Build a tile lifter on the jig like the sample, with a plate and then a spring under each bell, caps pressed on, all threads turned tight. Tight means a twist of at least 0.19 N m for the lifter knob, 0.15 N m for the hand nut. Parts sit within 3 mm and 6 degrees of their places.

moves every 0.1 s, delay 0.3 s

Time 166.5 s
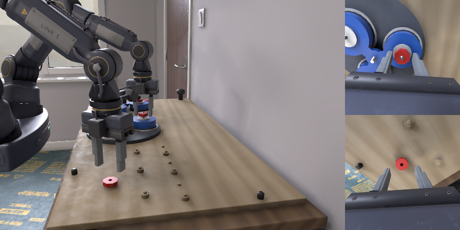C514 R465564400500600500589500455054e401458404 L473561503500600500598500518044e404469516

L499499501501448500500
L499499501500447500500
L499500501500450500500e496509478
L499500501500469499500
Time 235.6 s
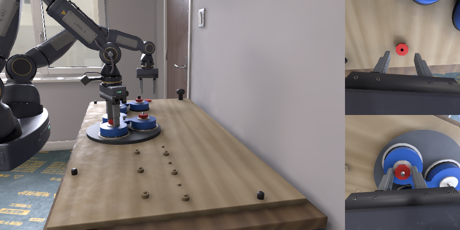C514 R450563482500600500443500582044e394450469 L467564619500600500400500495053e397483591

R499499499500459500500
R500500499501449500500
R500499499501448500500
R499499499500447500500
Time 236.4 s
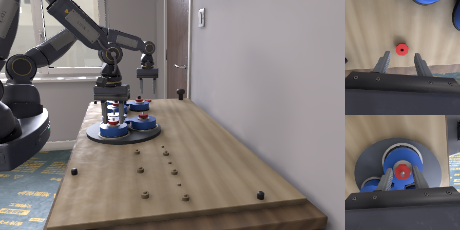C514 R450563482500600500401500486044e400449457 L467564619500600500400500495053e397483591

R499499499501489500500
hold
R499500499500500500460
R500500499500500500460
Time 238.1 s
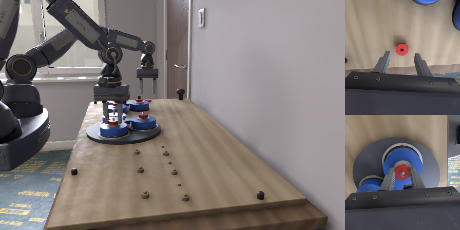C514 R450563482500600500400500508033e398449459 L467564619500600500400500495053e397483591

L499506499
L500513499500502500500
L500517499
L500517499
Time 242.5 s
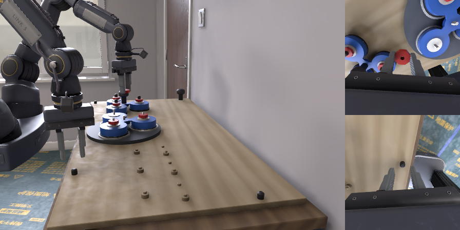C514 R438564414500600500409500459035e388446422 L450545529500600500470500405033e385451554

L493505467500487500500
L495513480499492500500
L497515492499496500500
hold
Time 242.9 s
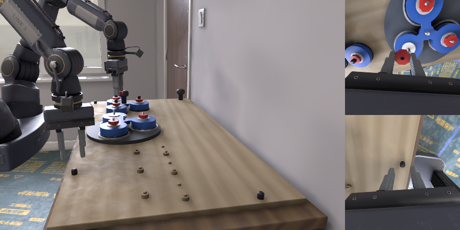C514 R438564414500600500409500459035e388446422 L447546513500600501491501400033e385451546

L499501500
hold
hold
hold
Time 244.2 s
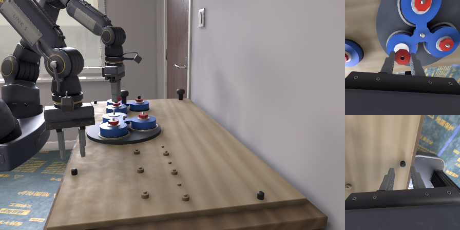C514 R438564414500600500409500459035e388446422 L447549512500600500493500400033e387451544

L493508501
L494508501
L495508501
L496508501
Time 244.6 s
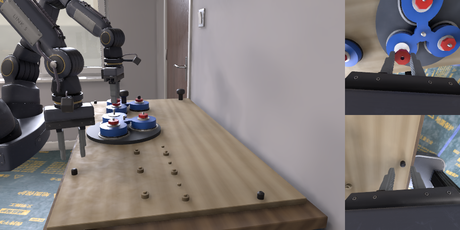C514 R438564414500600500409500459035e388446422 L446552513500600500493500400033e387451544

L497507501
L498506501
L499504501
L499503501
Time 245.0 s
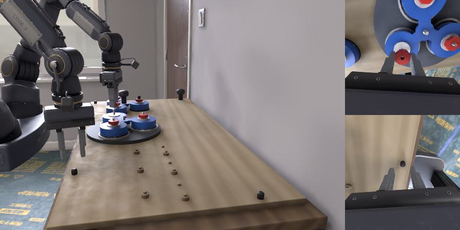C514 R438564414500600500409500459035e388446422 L444555513500600500493500400033e388452544

L499505500
L499506500
L499504501
L499501501
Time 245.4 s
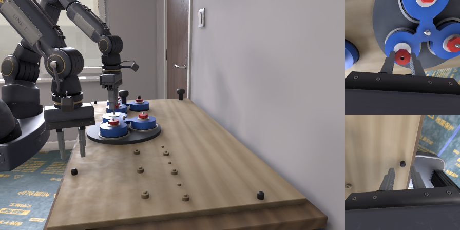C514 R438564414500600500409500459035e388446422 L444558513500600500493500400033e389452544

hold
hold
L499499500500479500500
L499499500500457500500
L499500500500449500500
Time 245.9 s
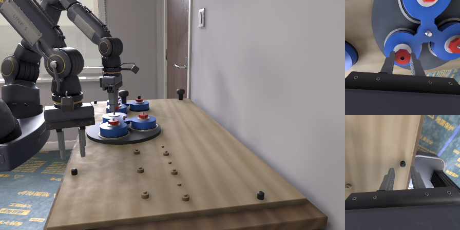C514 R438564414500600500409500459035e388446422 L444559513500600500493500400033e389453543

L499500500500447500500
L499499501500448500500
L499499501500448500500
L499499501500448500500
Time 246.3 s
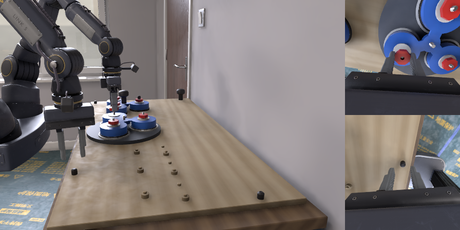C514 R438564414500600500409500459035e388446422 L444559513500600500559500419033e388452537

L499499500500449500500
L499499500500448499500
L499500501500448499500
L499500500500448500500
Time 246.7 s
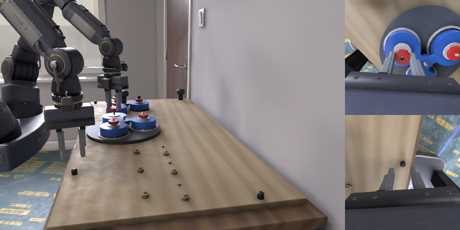C514 R438564414500600500409500459035e388446422 L444559513500600500596500474033e385451529

L499499500500448500500
L499499500500449500500
L499499501500448500500
L499500501500448500500e494509468
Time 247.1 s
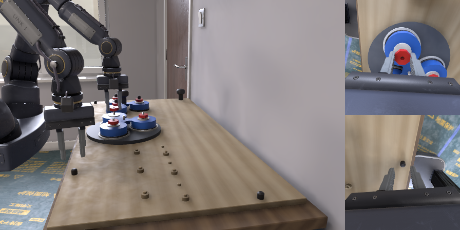C514 R438564414500600500409500459035e388446422 L444559513500600500587500549033e383452520

L499500501500451500500e492515456
L499502500500470499500e495515464
L499504500
L499506501500499500500e502507490
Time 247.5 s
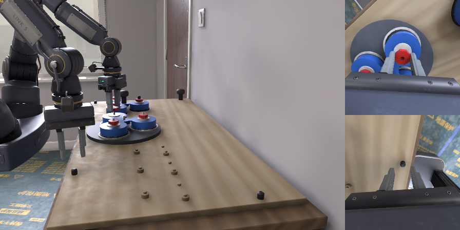C514 R438564414500600500409500459035e388446422 L444559513500600500528501596033e380455506

L499506501500504500500e503506492
L499503500500523500500
R498499501 L499500501500544500500
L500500501500554500500
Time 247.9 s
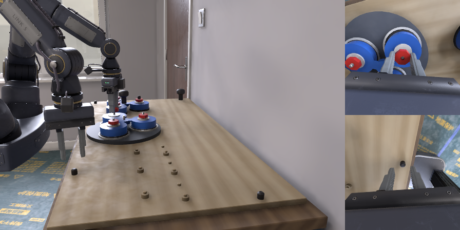C514 R438564414500600500409500459035e388446422 L444561513500600500512500599033e380459500

L499500501500557500500
L499500501500556500500
L499500501500557500500
L499500501500556500500
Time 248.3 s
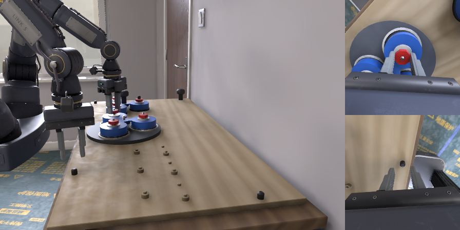C514 R438564414500600500409500459035e388446422 L444561513500600500575500566033e382455509

L499500500500556500500
L499500500500557500500
L499500500500555500500
L499500501500556500500
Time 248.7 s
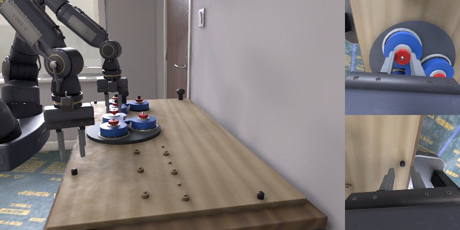C514 R438564414500600500409500459035e388446422 L444561513500600500600500498033e384452520

L499500501500556500500
L499500501500556500500
L499500501500556500500
L499500501500555500500
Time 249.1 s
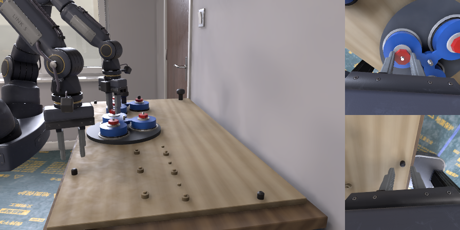C514 R438564414500600500409500459035e388446422 L444561513500600500565500424033e387452530

L499500501500557500500
L499500501500556500500
L499500501500555500500
L499500501500556500500
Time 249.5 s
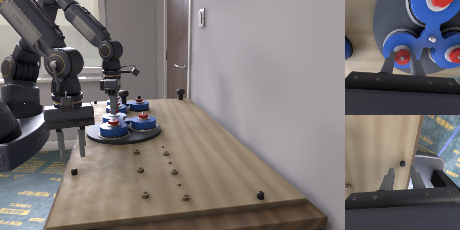C514 R438564414500600500409500459035e388446422 L444561513500600500487500401033e390453539

L499500501500556500500
L499500501500556500500
L499500501500556500500
L499500501500555500500
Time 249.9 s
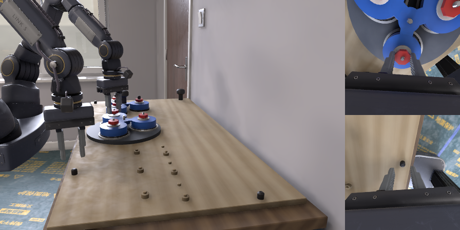C514 R438564414500600500409500459035e388446422 L444562513500600500418500443033e392455546

L499500501500555500500e505506512
L499500501500557500500
L499500501500557500500
L499500501500556500500
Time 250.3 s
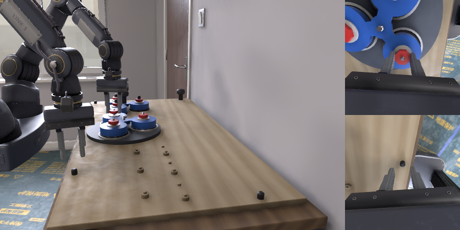C514 R438564414500600500409500459035e388446422 L444562513500600500402500522033e394457553

L499500501500557500500
L499500501500557500500
L500500501500552500500
L500500501500532500500
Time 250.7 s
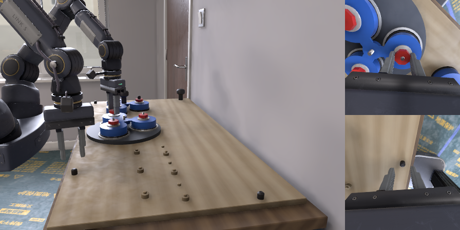C514 R438564414500600500409500459035e388446422 L444562513500600500452500588033e397461559

hold
hold
L500500501500500500500
hold
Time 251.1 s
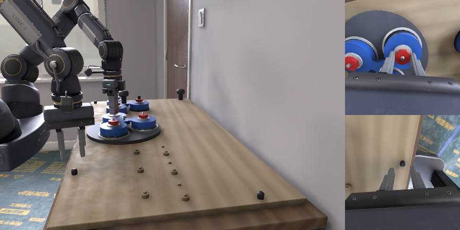C514 R438564414500600500409500459035e388446422 L444562513500600500510500599033e399464563

hold
L500500501500499500511
hold
hold
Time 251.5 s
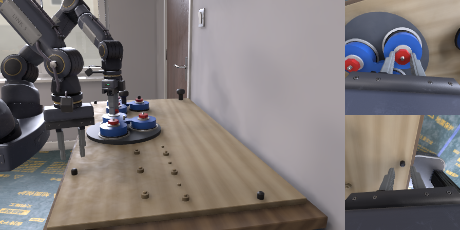C514 R438564414500600500409500459035e388446422 L444562513500600500511500599033e399464563

hold
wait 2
L498499499500496500500
L498499500500476500500
L498499500500455499500
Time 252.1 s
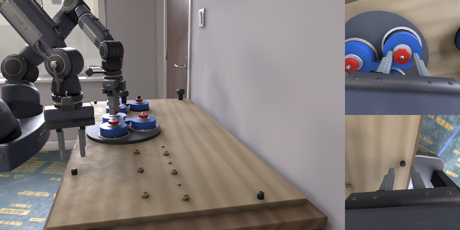C514 R438564414500600500409500459035e388446422 L444562513500600500510500599044e399464563

L499499500500446499500
R499499500 L499499500500444500500
L499499501500444500500
L499499500500444500500
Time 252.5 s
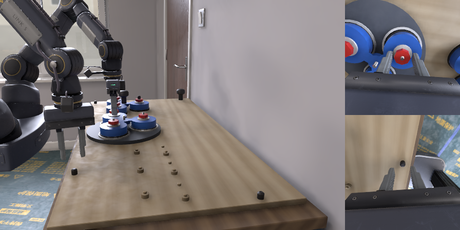C514 R438564414500600500409500459035e388446422 L444562513500600500457500590044e397461559

L499500500500443500500
L499500500500444500500
L499499501500445500500
L499499501500444500500
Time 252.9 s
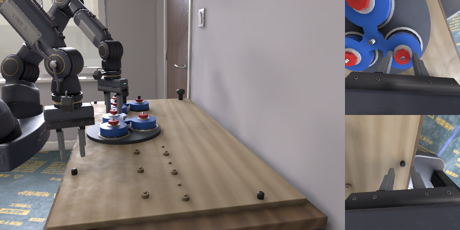C514 R438564414500600500409500459035e388446422 L444562513500600500404500528044e394457553

L499499500500444500500
L499499500500444500500
L499500501500444500500e494495480
L499500501500443500500
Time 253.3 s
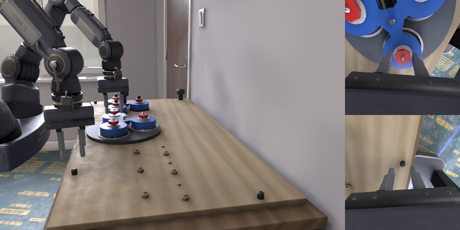C514 R438564414500600500409500459035e388446422 L444562513500600500415500448044e392455546

L498499500500444500500
L498499500500444500500
L499500501500444500500
L499500501500444500500
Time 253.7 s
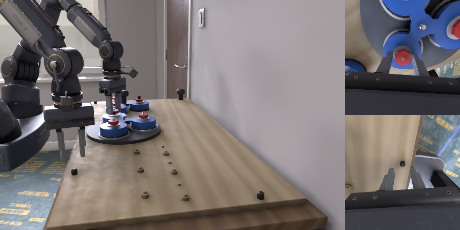C514 R438564414500600500409500459035e388446422 L444562513500600500481500402044e389453538

L499499500500444500500
L499499500500444500500
L499499501500444500500
L499499501500445500500
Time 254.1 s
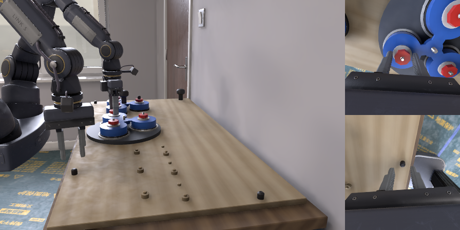C514 R438564414500600500409500459035e388446422 L444562513500600500569500428044e387452530

L499500501500444500500
L499500500500444500500
L499500500500444500500
L499499501501444500500
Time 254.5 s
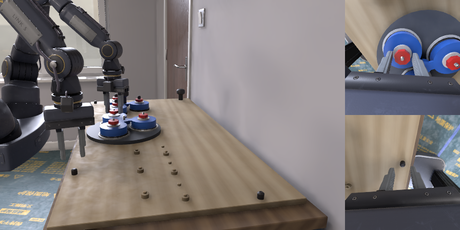C514 R438564414500600500409500459035e388446422 L444562513500600500600500502044e385453520

L499499501501443500500
L499500501500444500500
L498500501500444499500
L498499501500448499500
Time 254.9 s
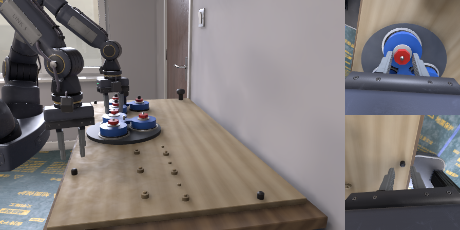C514 R438564414500600500409500459035e388446422 L444562513499600500565500576044e382455509

L499499500500467500500e497509482
hold
hold
L499500501500500500460
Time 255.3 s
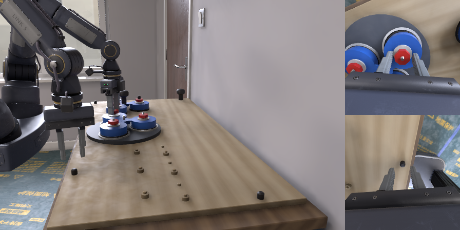C514 R438564414500600500409500459035e388446422 L444562513500600500511500599044e380459500

L498500501500500500460
L498499501500501500460
hold
hold
L499500501500500500490
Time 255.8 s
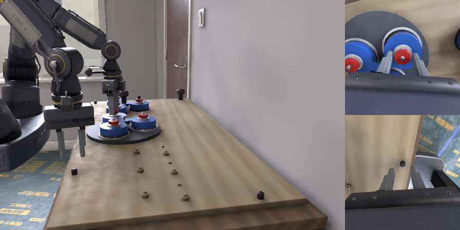C514 R438564414500600500409500459035e388446422 L444562513500600500510500599036e380459500

L499500501500503500490
L499500501500523500490
L499500501500544500500
L499500501499555500500
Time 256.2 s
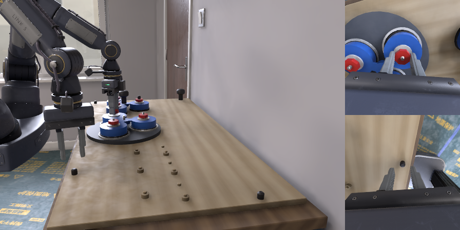C514 R438564414500600500409500459035e388446422 L444562513500600500512500599033e380459500

L499500501499555500500
L499500501500556500500
L499500501500556500500
L499500501499555500500
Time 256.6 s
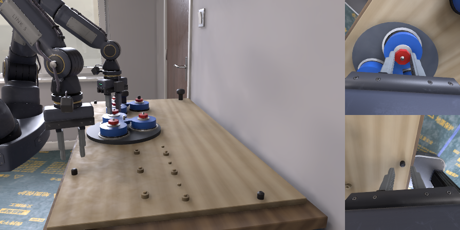C514 R438564414500600500409500459035e388446422 L444562513500600500582500557033e382455510

L499500501499557500500
L499500501500556500500
L499500501500555500500
L499500501500555500500
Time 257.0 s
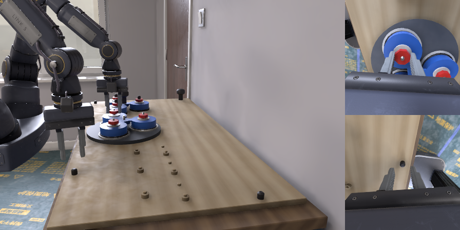C514 R438564414500600500409500459035e388446422 L444562513500600500599500487033e384453520

L499500501500555500500
L499500501500557500500
L499500501500556500500
L499500501500556500500
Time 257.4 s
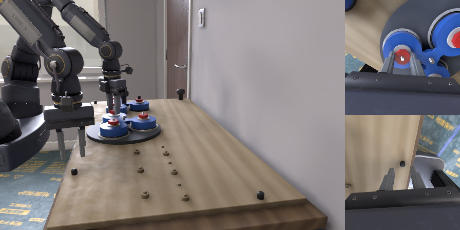C514 R438564414500600500409500459035e388446422 L444562513500600500557500418033e387452530

L499500501500556500500
L499500501500555500500
L499500501500556500500
L499500501500556500500
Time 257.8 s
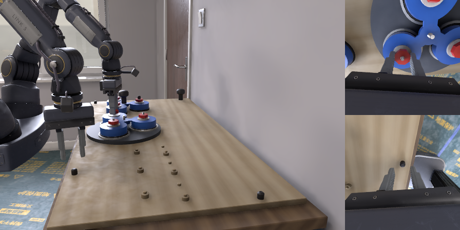C514 R438564414500600500409500459035e388446422 L444562513500600500477500403033e389453539

L499500501500555500500
L499500501500557500500
L499500501500557500500
L499500501500556500500e506505512
